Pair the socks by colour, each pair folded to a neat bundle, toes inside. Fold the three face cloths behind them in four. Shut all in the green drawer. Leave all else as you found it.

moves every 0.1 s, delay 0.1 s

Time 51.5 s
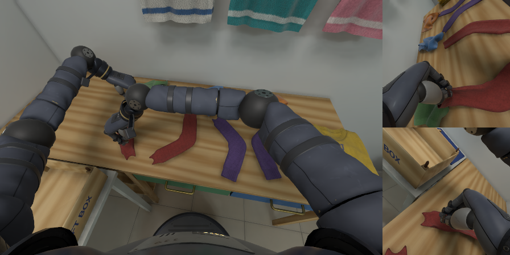C555 R441622324500600500400500495000t514543625i522552626m504549625r487550621l472552609e543571315 L436622376500600500400500495000t514460625i519447626m503451626r487453622l473451609e403582301 E500554

R502482497500502500500i499494498 L506483498500502500500
R502486498t501505498i499496499m500499500 L504486498500502500500
R502490499500501500500t501501499i500498499m500501500 L503490499
Ri500498499
L501499500
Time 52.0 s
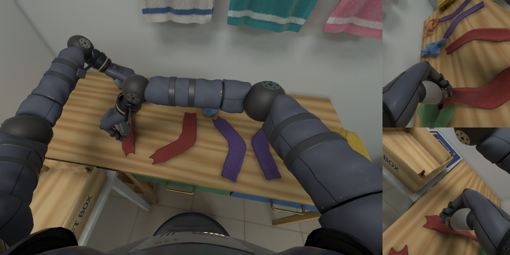C555 R441616323500600500400500498000t514542625i521550625m504550624r487551621l472553609e544568316 L438616375500600500400500497000t514460625i519447626m503451626r487453622l473451609e402580302 E500554

Rt501503499i500501500
hold
hold
Rm500499500
hold
hold
Rt501503498i501502500
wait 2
Rt501505498i500502500
Ri501502500
R500502502t501502500i501507502m500503501r500503501l500503501
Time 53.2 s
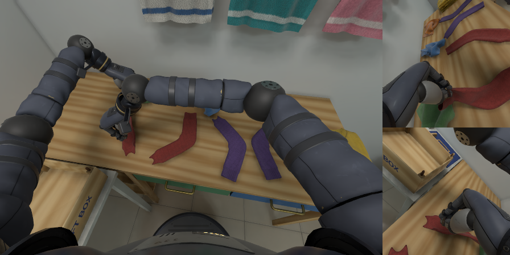C555 R441616323500600500400500498000t513541624i522548625m504549625r487551621l472553609e544568316 L438616375500600500400500497000t514460625i519447626m503451626r487453622l473451609e403580302 E500554

R499505505500499500500t500491501i501513502m500510502r500511501l499507501
R499509509500498501500t500482500i501519502m500514501r500515501l500514500
R499513512500496501500t500482500i500519501m500516500r500516500l500512500
R499515513500496501500t501489500i499513499m500511499
R499515513500496501500i499508499m500507500l500507499
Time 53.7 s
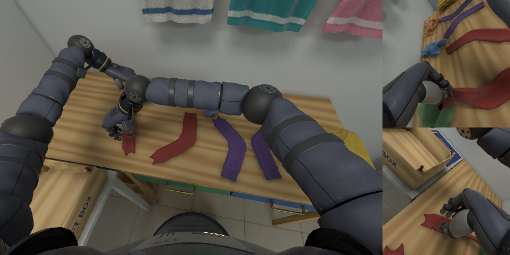C555 R441621327499600500400499494027t514524624i523568627m504566626r487568622l472567610e543572315 L438616375500600500400500497000t514460625i519447626m503451626r487453622l473451609e402580302 E500554

R499515512500497501500t501499500i499502499m500503500
R499516511500497501500i500500499
R499518509500498501500t500501500i500499499
R500518507500498501500t500501500i500499499
R500519505
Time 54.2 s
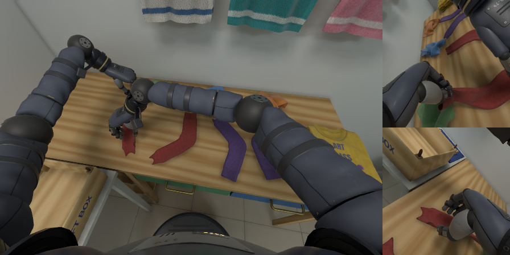C555 R440629333497600499401497488033t515522624i522571626m504570626r487571622l472572609e540578313 L438616375500600500400500497000t514460625i519447626m503451626r487453622l473451609e403580302 E500554

R499519503
R499518502
R500516502
R500514501e498505497
R500510500e498502499
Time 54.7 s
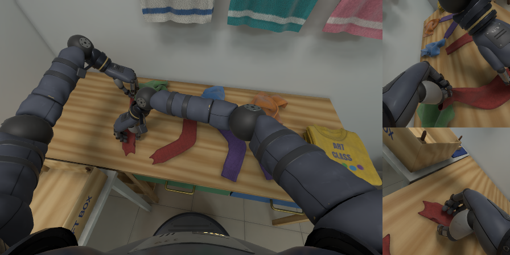C555 R440639335497600499401497488032t515523624i522570625m504570626r487571622l472572609e537582310 L438616375500600500400500497000t514460625i519447626m503451626r487453622l473451609e403580302 E500554

R500506500
hold
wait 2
R500500500
R500501500
R500502500
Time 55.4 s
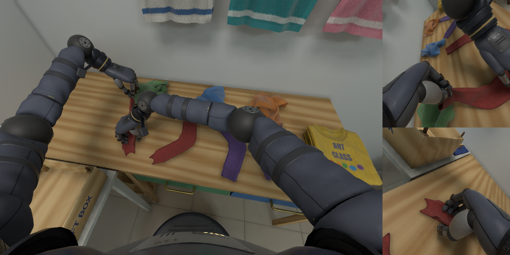C555 R440641335497600500401497488032t515523624i522570625m504570626r487571622l472572609e537583310 L438616375500600500400500497000t514460625i519447626m503451626r487453622l473451609e402580302 E500554

R500502500
hold
R500501500
R500502500
hold
R501503500
Rt501501500
hold
L500500500
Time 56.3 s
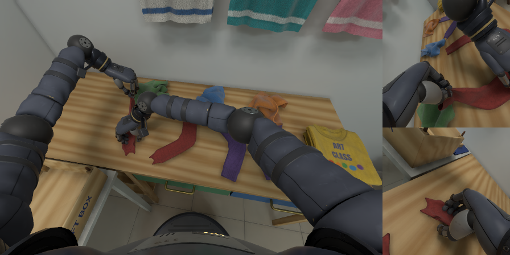C555 R440642335497600500401497488032t515523624i522570625m504570625r487571622l472572609e537583310 L438616375500600500400500497000t514460625i519447626m503451626r487453622l473451609e402580302 E500554

Rm499500500
hold
Rt501501501
R500503500i499500501m500501500
hold
Rt501507500i500495500m501495500r500494500l501494500
Ri500493499
Rt500508499i500493499m500495500r500494500
Rt500508499i500494500m500495500r500494499l500496500
R500503500t500508499m500495500r500494500l500496500
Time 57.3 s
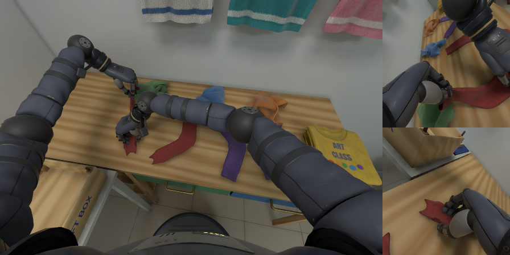C555 R440642335497600500401497488022t515527625i521563625m504565625r487564622l473566609e536583310 L438616375500600500400500497000t514460625i519447626m503451626r487453622l473451609e402580302 E500554

Ri500495500m500495500r500494500l500496500
Rt500506500i500494500m500495500r500495500l500496500
R501503500t500505500i500494500m500495500r500494500l500496500
Rt500505500i500494500m500495500r500494500l500496500
R501504500t500507500i500494500m500495500r500494500l500496500
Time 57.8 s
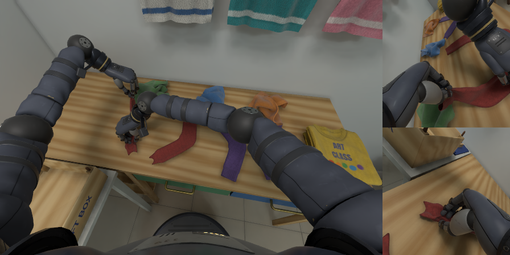C555 R440642335497600500401497488007t515534625i521556626m504557625r487555622l473560609e537583310 L438616375500600500400500497000t514460625i519447626m503451626r487453622l473451609e402580302 E500554

R500504500t500507499i500494499m500495500r500494500l500496500
Rt500508499i500493498m500495500r500495500l500496500
R500504500t500509499m500495500l500496500
R500503500t500508499m500494500l500496500
Rt501514496i499494498m500497499l500495500
